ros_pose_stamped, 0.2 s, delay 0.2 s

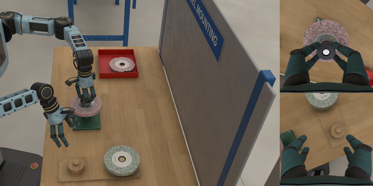R 531 -214 147, 43 -4 -90, -8 -100 0, 98, tips 19 -57 131, 19 57 131, -19 57 131, -19 -57 131. L 527 25 145, 0 0 -100, -69 72 0, 28, tips 19 21 130, 19 -23 131, -19 -25 131, -19 24 131. Base. Camera 917 -1114 1199, -9 76 -65, 98 19 8
right_pose: {position: {x: 0.5308, y: -0.2142, z: 0.1467}, orientation: {x: 0.974, y: -0.039, z: 0.221, w: 0.009}}
right_gripper: {position: 0.0983}
right_thumb: {thumb_x: 0.0186, thumb_y: -0.0570, thumb_z: 0.1310}
right_index: {index_x: 0.0186, index_y: 0.0575, index_z: 0.1308}
right_middle: {middle_x: -0.0186, middle_y: 0.0571, middle_z: 0.1306}
right_ring: {ring_x: -0.0186, ring_y: -0.0572, ring_z: 0.1308}
left_pose: {position: {x: 0.5268, y: 0.0250, z: 0.1449}, orientation: {x: -0.371, y: 0.928, z: -0.002, w: 0.000}}
left_gripper: {position: 0.0284}
left_thumb: {thumb_x: 0.0190, thumb_y: 0.0214, thumb_z: 0.1304}
left_index: {index_x: 0.0186, index_y: -0.0232, index_z: 0.1305}
left_middle: {middle_x: -0.0186, middle_y: -0.0246, middle_z: 0.1305}
left_ring: {ring_x: -0.0186, ring_y: 0.0236, ring_z: 0.1308}
base: {forward: 0.0000, left: 0.0000, turn_left: 0.000}

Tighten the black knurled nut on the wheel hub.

right_pose: {position: {x: 0.5310, y: -0.2139, z: 0.1467}, orientation: {x: 0.974, y: -0.039, z: 0.221, w: 0.010}}
right_gripper: {position: 0.0980}
right_ring: {ring_x: -0.0186, ring_y: -0.0575, ring_z: 0.1307}
left_pose: {position: {x: 0.5276, y: 0.0262, z: 0.1453}, orientation: {x: -0.421, y: 0.907, z: -0.001, w: 0.000}}
left_gripper: {position: 0.0307}
left_thumb: {thumb_x: 0.0192, thumb_y: 0.0236, thumb_z: 0.1304}
left_index: {index_x: 0.0186, index_y: -0.0255, index_z: 0.1305}
left_middle: {middle_x: -0.0186, middle_y: -0.0268, middle_z: 0.1306}
left_ring: {ring_x: -0.0186, ring_y: 0.0257, ring_z: 0.1308}
base: {forward: 0.0001, left: -0.0002, turn_left: 0.000}
